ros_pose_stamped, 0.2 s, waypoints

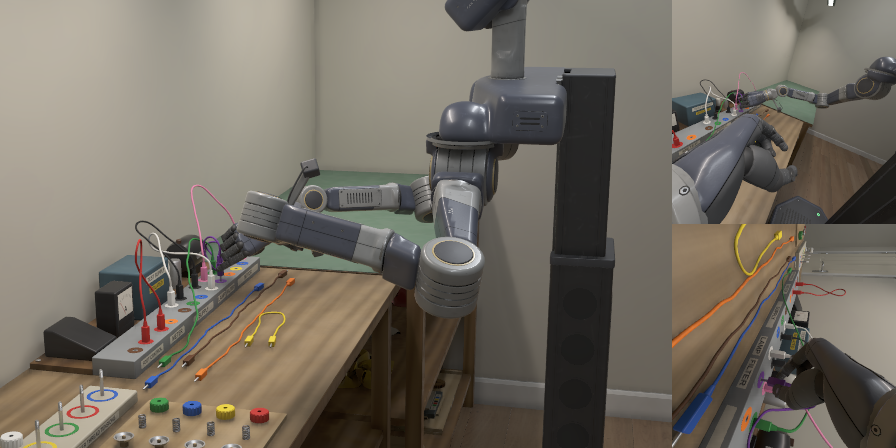R 639 -119 72, 80 -3 -60, 9 99 7, 1, tips 16 35 125, 18 56 126, 6 45 62, -10 43 55, -22 42 50. L 305 242 242, -56 -60 -56, -63 75 -17, 14, tips 15 -26 124, 15 -67 125, 7 -44 74, -10 -40 66, -21 -39 59. Base. Camera -114 1883 681, 24 -94 -24, -97 -24 0
right_pose: {position: {x: 0.6389, y: -0.1191, z: 0.0716}, orientation: {x: 0.056, y: 0.894, z: 0.014, w: 0.445}}
right_gripper: {position: 0.0009}
right_thumb: {thumb_x: 0.0158, thumb_y: 0.0347, thumb_z: 0.1247}
right_index: {index_x: 0.0175, index_y: 0.0557, index_z: 0.1264}
right_middle: {middle_x: 0.0063, middle_y: 0.0455, middle_z: 0.0624}
right_ring: {ring_x: -0.0099, ring_y: 0.0427, ring_z: 0.0554}
right_little: {little_x: -0.0220, little_y: 0.0418, little_z: 0.0504}
left_pose: {position: {x: 0.3047, y: 0.2416, z: 0.2417}, orientation: {x: 0.266, y: -0.843, z: 0.229, w: 0.407}}
left_gripper: {position: 0.0140}
left_thumb: {thumb_x: 0.0154, thumb_y: -0.0263, thumb_z: 0.1244}
left_index: {index_x: 0.0154, index_y: -0.0670, index_z: 0.1251}
left_middle: {middle_x: 0.0067, middle_y: -0.0436, middle_z: 0.0741}
left_ring: {ring_x: -0.0098, ring_y: -0.0398, ring_z: 0.0661}
left_little: {little_x: -0.0212, little_y: -0.0393, little_z: 0.0594}
base: {forward: 0.0000, left: 0.0000, turn_left: 0.000}

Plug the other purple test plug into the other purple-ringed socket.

right_pose: {position: {x: 0.6397, y: -0.1204, z: 0.0675}, orientation: {x: 0.050, y: 0.917, z: 0.008, w: 0.396}}
right_gripper: {position: 0.0000}
right_thumb: {thumb_x: 0.0187, thumb_y: 0.0592, thumb_z: 0.1152}
right_index: {index_x: 0.0202, index_y: 0.0308, index_z: 0.1149}
right_middle: {middle_x: 0.0063, middle_y: 0.0446, middle_z: 0.0625}
right_ring: {ring_x: -0.0102, ring_y: 0.0425, ring_z: 0.0556}
right_little: {little_x: -0.0216, little_y: 0.0418, little_z: 0.0504}
left_pose: {position: {x: 0.3049, y: 0.2416, z: 0.2416}, orientation: {x: 0.266, y: -0.843, z: 0.229, w: 0.407}}
left_gripper: {position: 0.0134}
left_thumb: {thumb_x: 0.0155, thumb_y: -0.0269, thumb_z: 0.1243}
left_index: {index_x: 0.0153, index_y: -0.0672, index_z: 0.1251}
left_middle: {middle_x: 0.0066, middle_y: -0.0439, middle_z: 0.0735}
left_ring: {ring_x: -0.0099, ring_y: -0.0399, ring_z: 0.0656}
left_little: {little_x: -0.0206, little_y: -0.0393, little_z: 0.0586}
